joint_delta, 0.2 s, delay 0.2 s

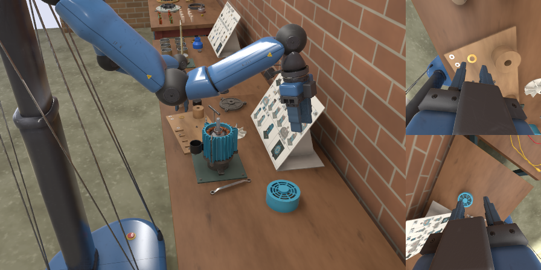R joints 8 36 83 -10 -107 36, 652 -333 382, 17 -19 -97, -74 -67 0, 46. L joints 28 0 79 0 -79 40, 382 378 65, 0 0 -100, 93 -36 0, 34. Torso joints 845. Base. Camera 284 -1138 906, 11 83 -55, 99 -14 -2

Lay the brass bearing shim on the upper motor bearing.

L514515446500539502500 B500500500
